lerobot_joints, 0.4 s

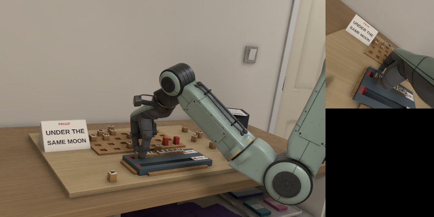R joints -26 6 120 -21 -94 28, 551 161 56, 1 -1 -100, 98 -17 1, 6, tips 20 37 149, 22 71 151, 8 54 76, -14 52 67. Torso joints 661. Camera -211 729 398, 75 -62 -22, -61 -78 12
{"j1.pos": -25.6, "j2.pos": 6.5, "j3.pos": 119.6, "j4.pos": -21.0, "j5.pos": -93.9, "j6.pos": 28.0, "grip.pos": 5, "thumb_x.pos": 19.8, "thumb_y.pos": 37.4, "thumb_z.pos": 148.7, "index_x.pos": 21.6, "index_y.pos": 70.8, "index_z.pos": 150.7, "middle_x.pos": 8.5, "middle_y.pos": 53.6, "middle_z.pos": 76.1, "ring_x.pos": -13.6, "ring_y.pos": 52.2, "ring_z.pos": 66.9, "t1.pos": 660.6}

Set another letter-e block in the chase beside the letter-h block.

{"j1.pos": -25.5, "j2.pos": 6.3, "j3.pos": 119.6, "j4.pos": -20.9, "j5.pos": -93.6, "j6.pos": 27.9, "grip.pos": 7, "thumb_x.pos": 19.6, "thumb_y.pos": 35.6, "thumb_z.pos": 147.8, "index_x.pos": 21.6, "index_y.pos": 71.3, "index_z.pos": 150.4, "middle_x.pos": 8.4, "middle_y.pos": 52.8, "middle_z.pos": 76.6, "ring_x.pos": -13.6, "ring_y.pos": 52.3, "ring_z.pos": 66.9, "t1.pos": 660.6}
